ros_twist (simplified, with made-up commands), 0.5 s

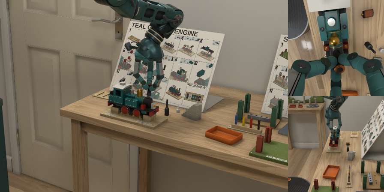R 524 -26 930, -2 0 -100, 91 -42 -2, 7, tips 0 -7 151, 12 7 152, -13 7 153. Base. Camera -600 -1058 1433, 69 64 -33, 69 -73 2

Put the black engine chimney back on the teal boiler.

twist: {linear: {x: 0.000, y: -0.001, z: -0.001}, angular: {x: 0.03, y: 0.00, z: 1.68}}
gripper: {position: 0.000}
thumb: {thumb_x: 0.000, thumb_y: 0.000, thumb_z: 0.000}
index: {index_x: -0.001, index_y: 0.002, index_z: 0.001}
middle: {middle_x: 0.000, middle_y: 0.002, middle_z: 0.000}
cmd_vel: {linear: {x: 0.000, y: 0.000}, angular: {z: 0.000}}
